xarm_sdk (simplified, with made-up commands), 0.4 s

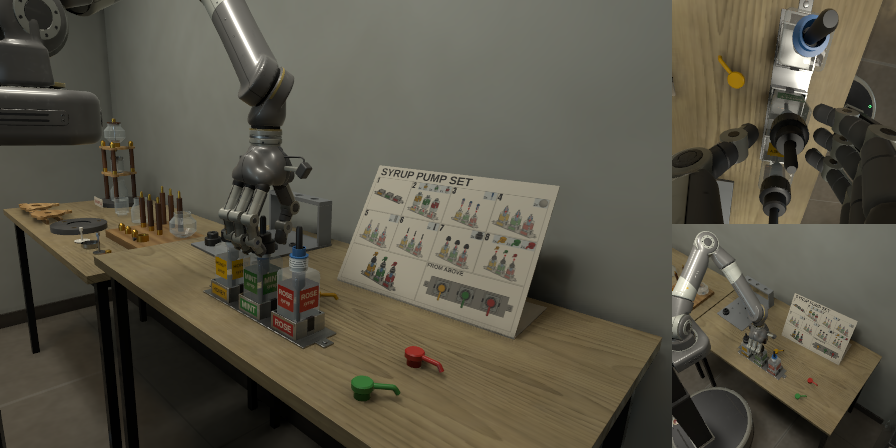R 423 -109 151, -1 0 -100, -94 -35 1, 65, tips 0 -42 176, 30 41 178, 0 46 178, -30 39 177. Base. Camera 88 -882 381, 52 82 -23, 85 -53 3
arm.set_servo_cartesian([423.4, -109.1, 150.7, 179.4, 0.1, -69.5])
arm.set_gripper_position(363)
arm.move_thumb(0.0, -42.5, 175.8)
arm.move_index(30.3, 41.4, 177.6)
arm.move_middle(0.0, 46.0, 178.2)
arm.move_ring(-30.3, 39.3, 177.5)
base.move(0.0, 0.0, 0.0)

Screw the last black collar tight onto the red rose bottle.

arm.set_servo_cartesian([423.6, -106.9, 192.0, 179.8, 0.3, -65.4])
arm.set_gripper_position(349)
arm.move_thumb(0.0, -44.2, 175.7)
arm.move_index(30.3, 41.7, 178.3)
arm.move_middle(0.0, 41.9, 177.8)
arm.move_ring(-30.3, 41.3, 178.1)
